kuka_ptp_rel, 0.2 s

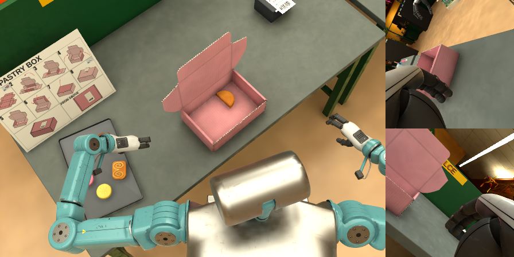R joints -36 78 17 124 152 -4 -87, 447 -298 130, 46 33 -82, 67 47 57, 60, tips 15 9 124, 21 84 125, 5 84 125. L joints -19 71 25 108 109 -64 -83, 404 404 111, 30 -1 -95, -19 98 -7, 81, tips 15 2 125, 21 -94 126, 4 -95 125. Torso joints 267. Base. Camera -154 96 1527, 40 6 -91, 1 -100 -6

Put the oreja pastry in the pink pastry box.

R: PTP_REL {A1 -0.08, A2 0.00, A3 0.07, A4 0.03, A5 -0.01, A6 0.02, A7 0.00}
R: GRIP(60.5)
L: PTP_REL {A1 0.09, A2 2.62, A3 -0.66, A4 -8.29, A5 4.27, A6 -9.41, A7 -4.88}
